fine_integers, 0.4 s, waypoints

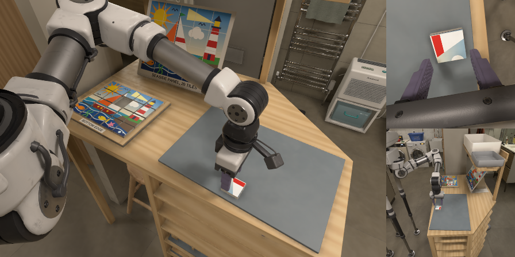R 560 -177 52, -1 0 -100, -100 5 1, 54. Base. Camera 222 -266 539, 62 36 -69, 50 -87 -1
55991,-17726,5223,21680,-22700,-93,5431,0,0,0

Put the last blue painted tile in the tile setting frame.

55874,-18685,4724,21223,-23019,-28,5431,0,2,0
